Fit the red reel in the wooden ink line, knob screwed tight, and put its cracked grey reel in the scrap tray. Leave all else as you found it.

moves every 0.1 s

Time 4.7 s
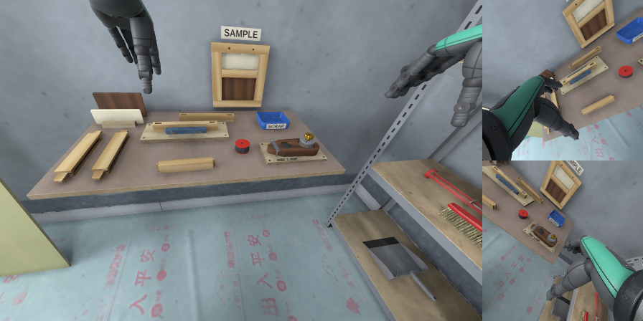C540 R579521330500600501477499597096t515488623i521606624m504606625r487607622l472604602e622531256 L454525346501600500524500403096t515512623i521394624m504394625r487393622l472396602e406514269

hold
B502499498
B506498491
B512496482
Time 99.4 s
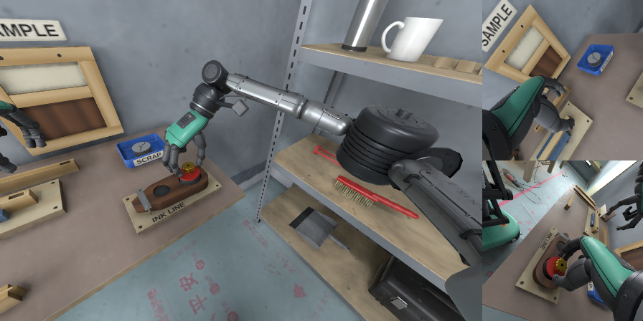C540 R469574340499600500430499428041t515519624i524575625m506574625r490540566l479540559e548532309 L396556321500600501523501403060t515491624i523416626m506416625r490460566l479461559e372533221

R500500500501448499500
R500499500501466499500
R501499499501486499500
R502500500501497499500
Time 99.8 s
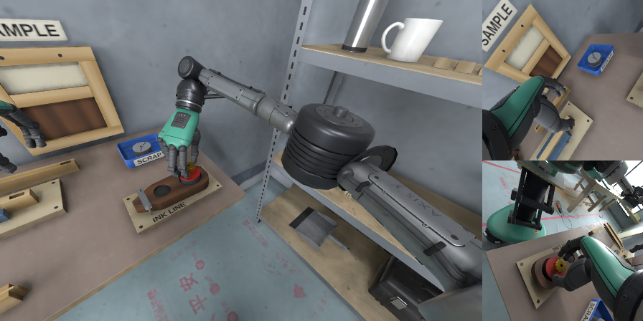C540 R469574340499600500473499404041t515519624i524575625m506574625r490541566l479540559e528531305 L396556321500600501523501403060t515491624i523416626m506416625r490460566l479461559e373533221

hold
hold
R500499500500502499500t500502500i500498500m500498500
R500499500500507499500t500508500i500492500m500492500e510497503
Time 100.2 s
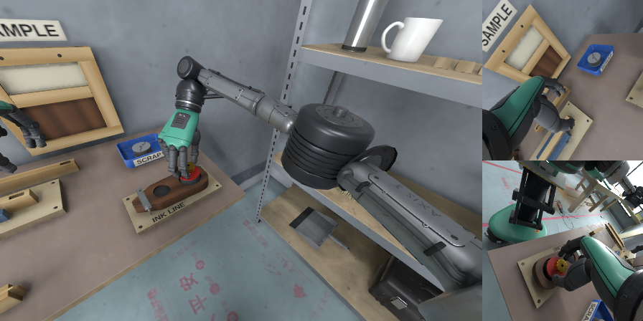C540 R470574340500600500473500404040t515519624i524574625m506574625r490541566l479540559e528531305 L396556321500600501523501403060t515491624i523416626m506416625r490460566l479461559e373533221

R501499501500525500500t500512500i500488500m500488500
R502500501501543500500t500511500i500488500m500488500
R502499500500555500500t500498500i499494500m500499500e574502509
R501499499500560500500t501503499i499498499m500497498
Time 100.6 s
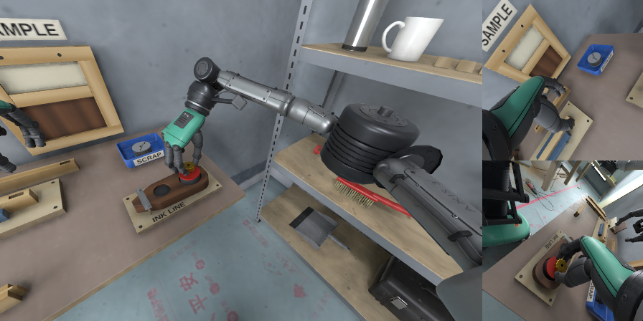C540 R469574340501600501429501430025t514526625i525565626m506567627r490541566l479540559e548531309 L396556321500600501523501403060t515491624i523416626m506416625r490460566l479461559e372533221

R501500499500560501500t502511497i498496498m500494497r500500497l500500498e564490496
R501500500500558501500t502517495i498492497m500490496
R501500500500554501500r500500497l501500497e537473491
R500500500500549501500r500500497
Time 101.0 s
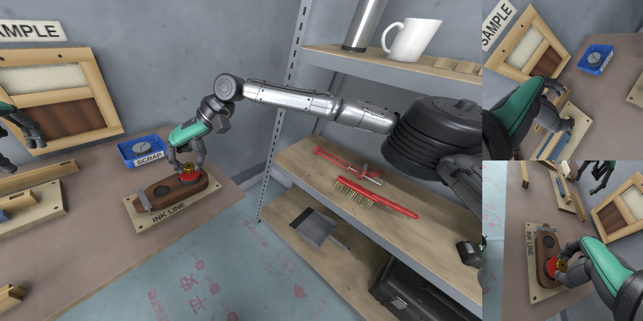C540 R469574340501600500400501504023t515528624i524565625m506567626r490540563l479540557e569525307 L396556321500600501523501403060t515491624i523416626m506416625r490460566l479461559e372533221

R501500500500546500500t501514496r500500497l501501498e510466492
R501500500500545500500r500500497l500500498
R501500499500545499500r500500497l500500498e492479497
R501500499501546499500e487492501
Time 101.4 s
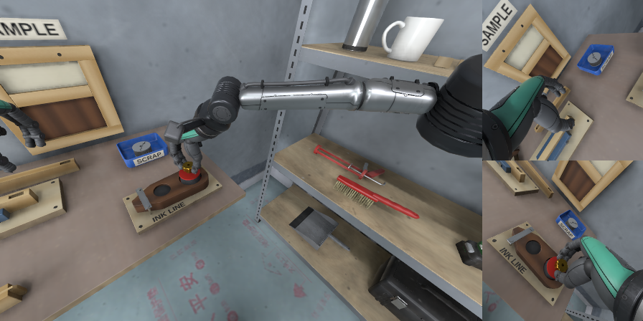C540 R469574340500600499422500563023t514528624i524565625m507568626r490540560l479540554e570513304 L396556321500600501523501403060t515491624i523416626m506416625r490460566l479461559e373533221

R501501500501551499500r500501497l500501498
R501501500501558499500
R501501500500562498500e451490502
R501500500500563498500i498491497r499501499l500501499
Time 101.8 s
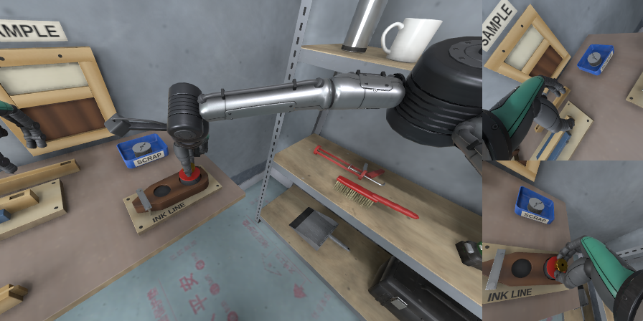C540 R469575340499600499489501599023t515528624i524566625m507567625r490541557l479541552e556511306 L396557321500600501523501403060t515491624i523416626m506416625r490460566l479461559e373533221

R502500500501563498500e441499497
R502501500501564498500e441503493
R501500500500564498500r500501499
R501499499500561499500 L500497500500500500500
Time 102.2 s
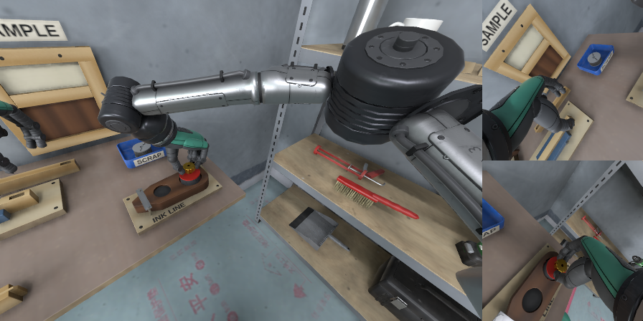C540 R469574340499600500571501571023t516527624i524565625m507566625r490542556l478542551e533512303 L396556321500600501523501403060t515491624i523416626m506416625r490460566l479461559e373533221

R501500499500542499500e467523495
R501500499500519499500
hold
hold
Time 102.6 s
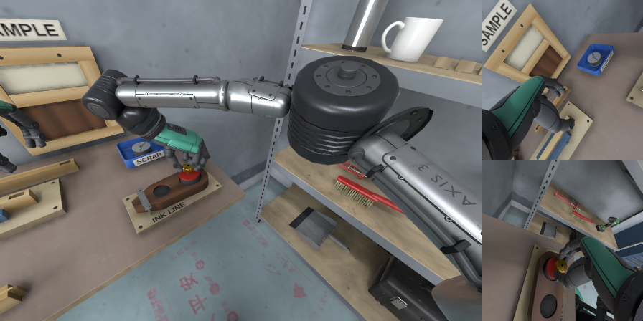C540 R469574340500600500592500538023t516527624i524565625m507566625r490543556l478542551e525518302 L395556321500600500523500403060t515491624i523416626m506416625r490460566l479461559e373533221

R501499499500500500500t499515496i499493498m499492497r500501500 L501499499
hold
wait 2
Rt498514496m500493497
R500499499500497500500t499507499i499497500m500496499
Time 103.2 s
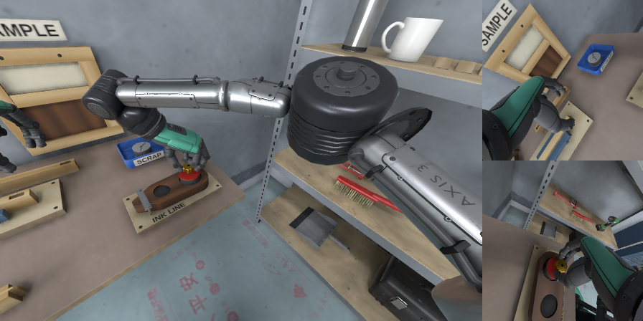C540 R469574340499600500593500538023t516527624i524565625m506566625r490543556l478542551e525518302 L396556321500600500523500403060t515491624i523416626m506416625r490460566l479461559e373533221

R500499499500491500500t501500500i500501500m500500501
R501500499500471500500t500499500m500501500
R501500499500450500500t499498500i500501500m500501500e539484509
R501499499500439501500t499498500i500502500m500502500
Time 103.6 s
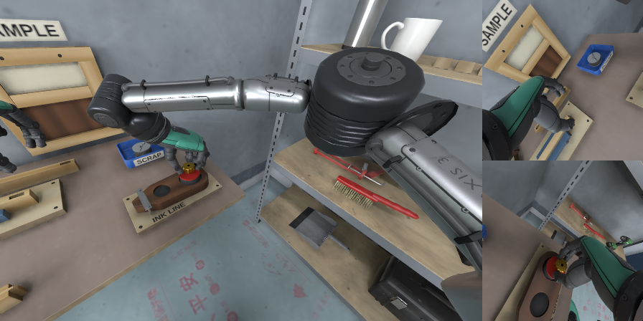C540 R469574340500600500572500569027t516525624i524567625m506567626r490543556l478542551e533515304 L396556321500600500523500403060t515491624i523416626m506416625r490460566l479461559e373533221

R501499499500437501500t499497500i500503500m500503500e555486506
R500499499500438501500t500494500i500507500m500507500r500500503l500500502
R500498499500438501500t500496500r500498506l501498505
R501500498499437501500r500499503l500499503e556508499
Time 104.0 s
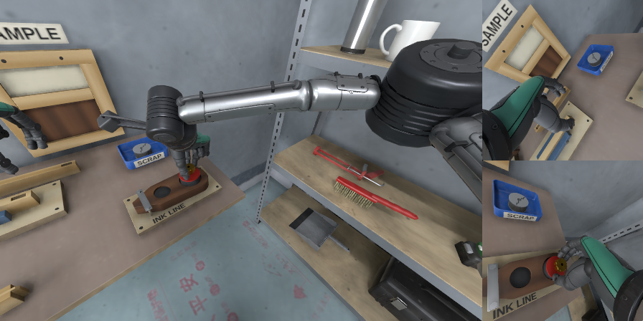C540 R469575341501600500491500600038t516520624i524573625m506573626r490542559l478541554e555513307 L395557321500600500523500403060t515491624i523416626m506416625r490460566l479461559e372533221

R501499500500438501500t499499500r500498505l501498505
R500498501500444502500r500499504
R500498501500450502500r500499504
R500499501500454502500l500500502
